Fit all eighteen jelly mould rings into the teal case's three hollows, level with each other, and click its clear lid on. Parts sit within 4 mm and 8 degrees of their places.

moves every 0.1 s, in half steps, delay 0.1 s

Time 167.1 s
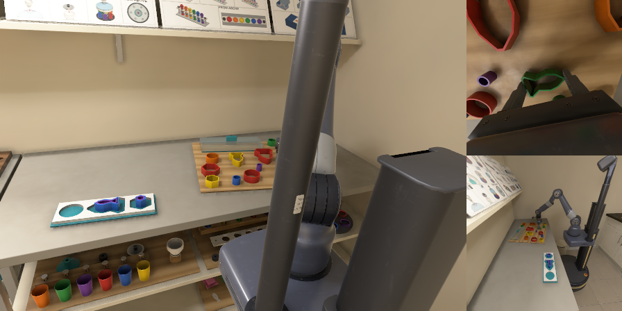C526 R565636503500600500594500535075e557518442

hold
R498498499
R492484494500496500500
R481466488500488500500
R454450475500472500500
R426446462500456500500
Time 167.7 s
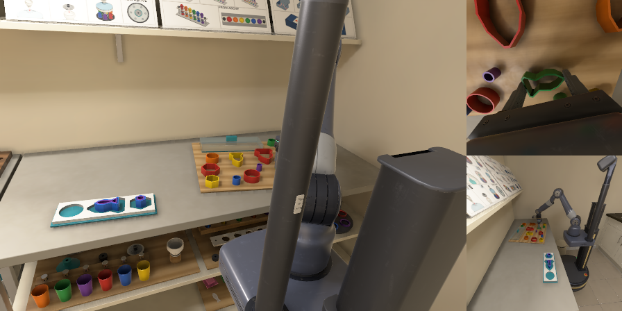C526 R563633502500600500592500539075e556516439

R400462447500442500500
R383482439498432499500
R374494435498426499500
R374498435499426502500
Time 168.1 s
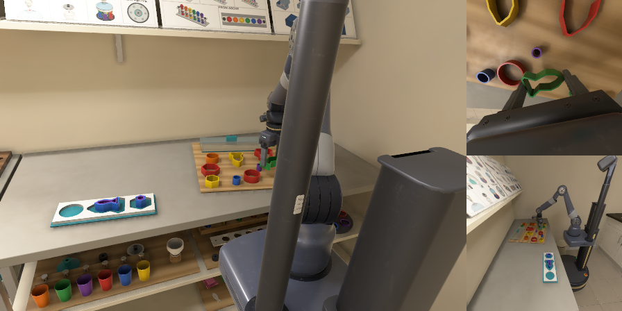C526 R542625492501600500568499573075e546509429

R374500435499424502500
R374500435499424502500
R371500435499424502500
R373500436499426502500
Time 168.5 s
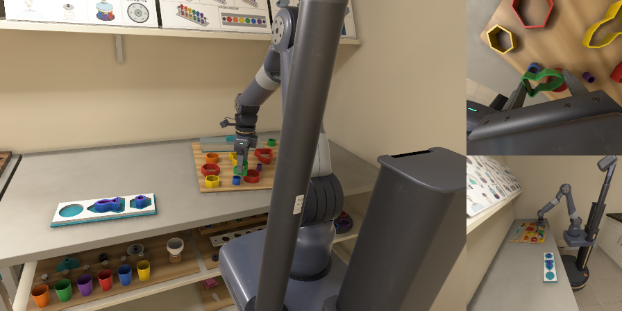C526 R514624478501600500518500598075e535506421

R373500436499424502500
R371500435499424502500
R374500435499424502500
R375498436499424502500
